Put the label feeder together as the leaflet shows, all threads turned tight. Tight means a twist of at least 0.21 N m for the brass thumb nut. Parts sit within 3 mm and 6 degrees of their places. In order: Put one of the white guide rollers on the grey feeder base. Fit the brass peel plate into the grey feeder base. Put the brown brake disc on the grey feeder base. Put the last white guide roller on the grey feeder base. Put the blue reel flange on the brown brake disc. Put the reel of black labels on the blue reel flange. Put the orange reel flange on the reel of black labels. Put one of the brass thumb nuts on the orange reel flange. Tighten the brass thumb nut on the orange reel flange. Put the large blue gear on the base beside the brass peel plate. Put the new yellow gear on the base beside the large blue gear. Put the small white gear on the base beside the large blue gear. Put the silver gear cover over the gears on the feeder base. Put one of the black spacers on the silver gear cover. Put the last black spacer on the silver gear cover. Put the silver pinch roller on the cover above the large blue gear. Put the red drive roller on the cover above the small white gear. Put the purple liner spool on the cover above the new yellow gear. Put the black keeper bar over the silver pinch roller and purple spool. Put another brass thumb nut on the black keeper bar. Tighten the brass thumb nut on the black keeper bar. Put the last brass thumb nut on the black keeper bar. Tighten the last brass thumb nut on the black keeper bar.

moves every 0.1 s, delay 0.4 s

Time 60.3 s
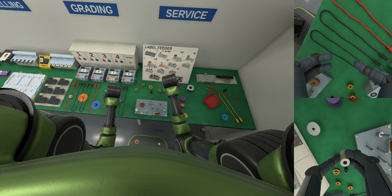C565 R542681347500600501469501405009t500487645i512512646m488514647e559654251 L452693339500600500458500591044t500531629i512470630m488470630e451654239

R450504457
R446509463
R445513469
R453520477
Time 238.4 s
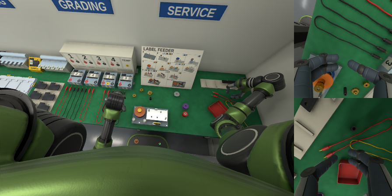C565 R664675338500600499566499425024t500479645i512520647m488520647e610633276 L464675317500600500475500597018t500518630i512483630m488483631e442650224

R501502499
R499499499
hold
hold
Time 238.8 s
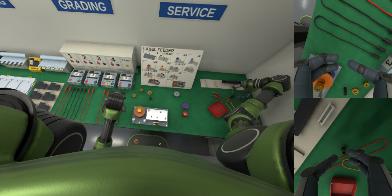C565 R676683340499600500566500425024t500479645i512520647m488520647e617626278 L464675317500600500475500597018t500518630i512483630m488483631e442650223

hold
hold
R498498500
hold
hold
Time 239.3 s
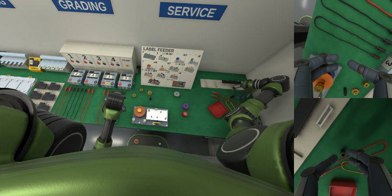C565 R677683340500600500566500425024t500479645i512520647m488520647e617626278 L464675317500600500475500597018t500518630i512483630m488483631e442650223

hold
R497502498
R495505498
R495511498
R497515498
R498515499
R499512499
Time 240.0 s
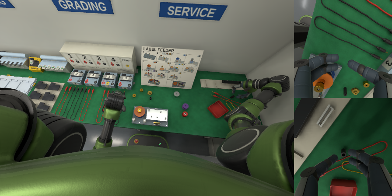C565 R676683340500600500566500425024t500479645i512520647m488520647e616627278 L464675317500600500475500597018t500518630i512483630m488483631e442650223

R499507499
hold
hold
hold
